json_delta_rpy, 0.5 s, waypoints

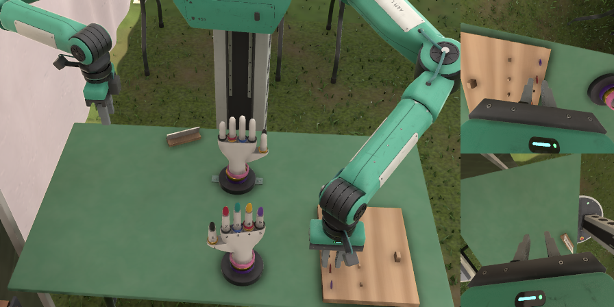R 435 -259 198, -1 1 -100, -100 -8 1, 31. L 682 314 57, 0 2 -100, 9 -100 -2, 18. Base. Camera 1388 207 1094, -69 -12 -71, -16 99 -1

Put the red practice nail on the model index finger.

{"right": {"position": {"x": -0.1, "y": 0.1, "z": 0.1}}, "left": {"position": {"x": -0.3, "y": 0.4, "z": -6.3}, "rotation": {"roll": 0.0, "pitch": 0.1, "yaw": 0.5}, "grip": 0.00}, "base": {"forward": 0.1, "left": -0.2, "turn_left": 0.0}}
